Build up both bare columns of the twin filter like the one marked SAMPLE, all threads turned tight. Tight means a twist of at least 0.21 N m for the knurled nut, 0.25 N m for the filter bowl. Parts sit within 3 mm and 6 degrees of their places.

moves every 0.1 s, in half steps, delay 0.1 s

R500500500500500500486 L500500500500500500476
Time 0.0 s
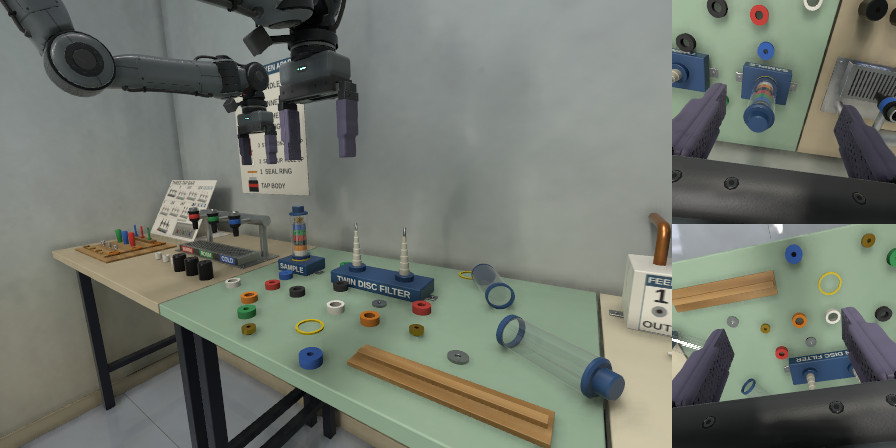C511 R494500372500600500420500560094e444460298 L447501475500600500420500560094e384453410

R507498512507500497500 L488500492503504499500
R514496530517500492500 L472500480508512498500
R517496540521500490500 L453502465512518496500
R521496542522500488490 L441502455516524494500
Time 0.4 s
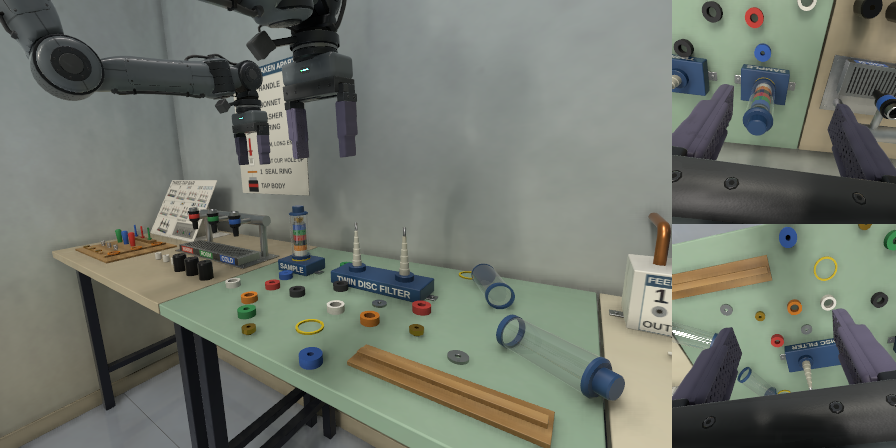C511 R497499378505599510420498560080e444460298 L442501471502600506425498566070e377457404

R515496524518494487500 L432500450520528494500
R504500498509486489500 L429500448520528494500
R499502476506480487500 L429500448519528496500
R498502466506474483500 L430500446519528496500
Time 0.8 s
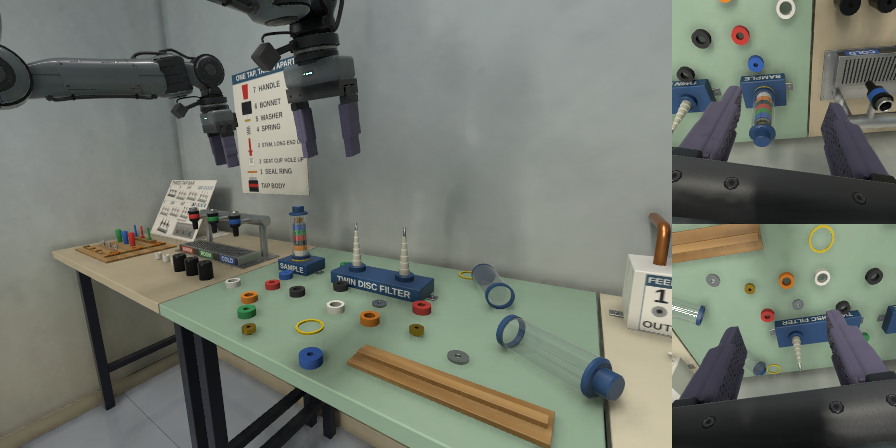C511 R499499379512597520414500552070e444459292 L426501459509598520441489580070e354461389

R499502461505470482500 L430500446519528493500
R497502460503468481500 L429500448519528493500
R499502461506468480500 L429500448520530494500
R497504460506468480500 L432500447520530494500
